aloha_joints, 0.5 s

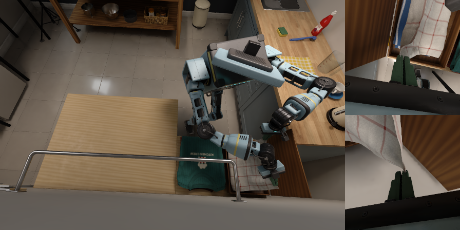R joints 104 10 -63 69 41 -66 -118, 742 -17 232, 73 24 -64, -1 94 34, 2. L joints 135 23 -97 102 93 -85 60, 508 62 230, 27 1 -96, -31 -95 -9, 2. Torso joints 420. Base. Camera 609 -578 1131, -39 14 -91, 27 96 4
[2.355, 0.402, -1.689, 1.789, 1.617, -1.477, 1.050, 0.02, 1.810, 0.177, -1.102, 1.200, 0.713, -1.154, -2.055, 0.02, 0.420, 0.000, 0.000, 0.000]

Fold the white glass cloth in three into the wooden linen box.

[2.395, 0.403, -1.686, 1.790, 1.624, -1.532, 1.051, 0.00, 1.831, 0.162, -1.097, 1.201, 0.710, -1.150, -2.058, 0.00, 0.420, 0.000, 0.000, 0.000]
